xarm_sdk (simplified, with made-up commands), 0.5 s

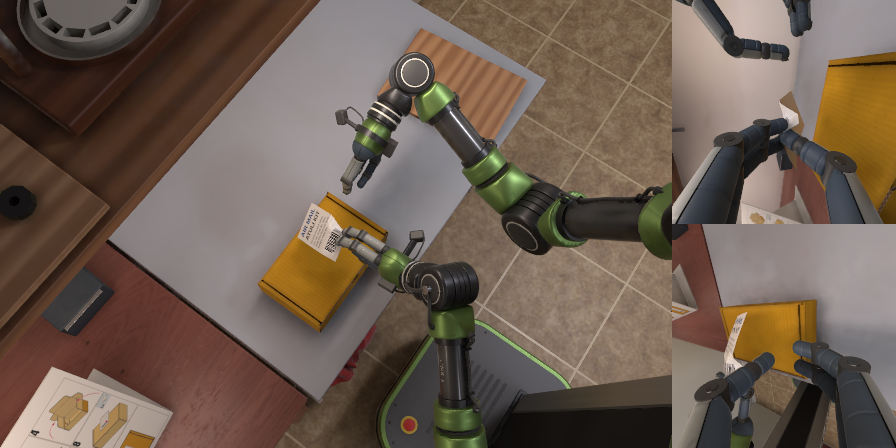R 559 -133 925, 0 50 -86, 1 -86 -50, 20, tips 0 -19 146, 12 18 146, -12 18 146. L 500 -28 933, 97 1 -24, -24 0 -97, 0, tips 0 3 144, 12 -4 145, -12 -5 145. Base. Camera 330 244 1994, 18 -26 -95, -81 -59 0
right.set_servo_cartesian([558.7, -133.2, 925.1, -149.8, -0.1, 0.7])
right.set_gripper_position(133)
right.move_thumb(0.0, -18.9, 145.5)
right.move_index(11.5, 17.9, 146.5)
right.move_middle(-11.5, 17.9, 146.4)
left.set_servo_cartesian([500.3, -27.8, 933.3, -104.0, 0.2, -89.2])
left.set_gripper_position(0)
left.move_thumb(0.0, 3.5, 143.6)
left.move_index(11.5, -4.4, 145.2)
left.move_middle(-11.5, -5.1, 145.3)
base.move(0.0, 0.0, 0.0)

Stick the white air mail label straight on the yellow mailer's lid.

right.set_servo_cartesian([558.5, -133.1, 925.1, -149.8, -0.1, 0.7])
right.set_gripper_position(137)
right.move_thumb(0.0, -18.7, 145.2)
right.move_index(11.5, 18.4, 145.9)
right.move_middle(-11.5, 18.3, 146.1)
left.set_servo_cartesian([496.7, -28.7, 917.4, -104.9, 22.1, -96.4])
left.move_thumb(0.0, -3.5, 140.7)
left.move_index(11.5, 1.4, 142.3)
left.move_middle(-11.5, 2.6, 141.5)
base.move(0.1, 0.0, 0.0)
